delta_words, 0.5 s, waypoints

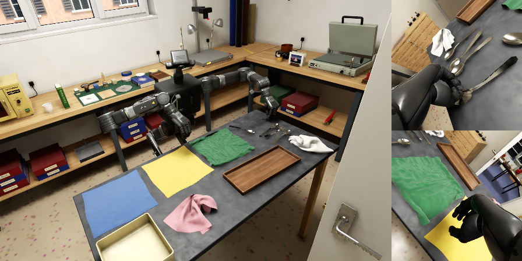R -116 707 1074, 0 100 0, 83 0 -56, 21, tips 15 29 124, 21 64 125, 4 65 125, -12 65 121, -28 66 110. L 422 789 1333, 0 100 1, -44 -1 90, 0, tips 15 -41 124, 23 -52 125, 7 -52 124, -10 -43 56, -22 -42 51. Base. Camera 823, -4 54 84, 100 8 0

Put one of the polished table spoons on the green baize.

R right 0 close 1t500500500i500500500m500500500r500500500l500500500 L left 43 up 40 near 49 ccw 1t502484494i498507497m499506497r500500500l500500500
